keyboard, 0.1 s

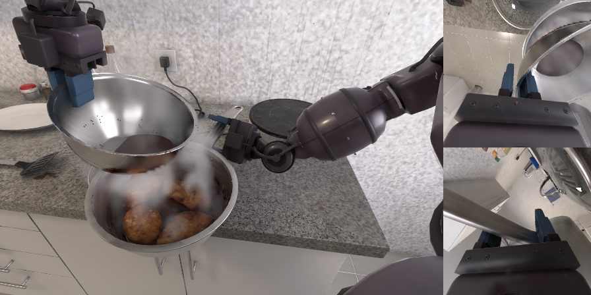R -26 302 490, -89 -7 45, -31 82 -49, 62. L -232 145 351, -14 99 2, 96 14 -24, 15. Camera 1342, 0 58 82, 100 0 0

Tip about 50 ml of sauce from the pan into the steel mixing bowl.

R> x9 L> d1 r2 i1 j3 x15
